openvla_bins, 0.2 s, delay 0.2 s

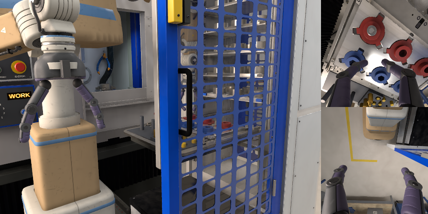R -189 43 484, 2 98 17, 81 -12 58, 126, tips 0 -74 146, 0 74 147. L 144 6 1213, 2 98 18, 95 4 -32, 31, tips 0 25 146, 0 -23 146. Base. Camera 304, -2 -98 -17

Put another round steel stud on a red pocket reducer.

128 128 128 128 128 128 255 128 128 128 128 128 128 117 133 93 128 128 128 64 128 128 128 128 128 128 128 128 128
